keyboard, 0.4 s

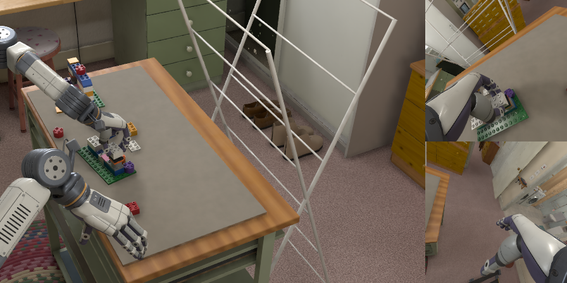R -165 919 858, 0 100 0, 100 0 -9, 96, tips 15 -12 123, 21 106 124, 4 106 125, -13 107 122, -28 104 102. L -238 1114 1403, 1 100 0, -78 0 -62, 28, tips 16 -24 124, 24 -67 126, 7 -68 125, -10 -42 61, -21 -40 55. Base. Camera 1214, 2 61 79, 100 -4 0

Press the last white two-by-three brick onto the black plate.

L> f3 x15
